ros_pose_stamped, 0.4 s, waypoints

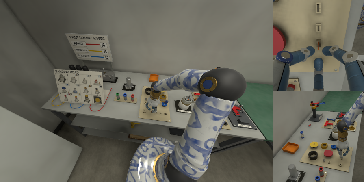R 430 98 920, 0 -1 -100, -86 50 0, 18, tips 0 -17 147, 14 9 147, -15 9 147. Base. Head 9 47. Camera 19 163 1563, 67 10 -73, 15 -99 0
pose: {position: {x: 0.4305, y: 0.0980, z: 0.9195}, orientation: {x: 0.498, y: -0.867, z: 0.002, w: 0.002}}
gripper: {position: 0.0179}
thumb: {thumb_x: 0.0000, thumb_y: -0.0167, thumb_z: 0.1468}
index: {index_x: 0.0145, index_y: 0.0089, index_z: 0.1471}
middle: {middle_x: -0.0147, middle_y: 0.0088, middle_z: 0.1467}
base: {forward: 0.0000, left: 0.0000, turn_left: 0.000}
head: {pan: 0.149, tilt: 0.822}

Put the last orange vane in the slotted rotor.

pose: {position: {x: 0.4306, y: 0.0975, z: 0.9001}, orientation: {x: 0.502, y: -0.865, z: 0.002, w: 0.002}}
gripper: {position: 0.0104}
thumb: {thumb_x: 0.0000, thumb_y: -0.0154, thumb_z: 0.1456}
index: {index_x: 0.0121, index_y: 0.0066, index_z: 0.1460}
middle: {middle_x: -0.0134, middle_y: 0.0076, middle_z: 0.1456}
base: {forward: 0.0000, left: 0.0001, turn_left: 0.000}
head: {pan: 0.146, tilt: 0.820}
